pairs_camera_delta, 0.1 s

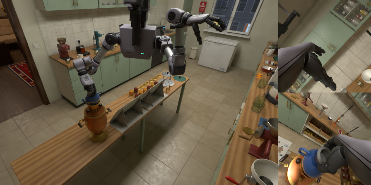R -359 -3 1130, -3 85 52, 69 40 -60, 46, tips 15 17 124, 23 78 125, 5 77 125, -12 42 56, -28 39 51. L 344 -275 726, 59 80 8, -45 24 86, 96, tips 15 12 123, 26 -105 124, 5 -106 125, -16 -106 122, -40 -102 103. Base. Camera 1117, 4 -83 -55

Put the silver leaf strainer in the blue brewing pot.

R: position x=+0 y=+4 z=+2 grip=-15 thumb thumb_x=+1 thumb_y=+10 thumb_z=-1 index index_x=-1 index_y=-6 index_z=-1 middle middle_x=+0 middle_y=-5 middle_z=-1 ring ring_x=+0 ring_y=+0 ring_z=+0 little little_x=+0 little_y=+0 little_z=+0 | L: position x=+0 y=+0 z=+0 | base forward=+0 left=+0 turn_left=+0.0
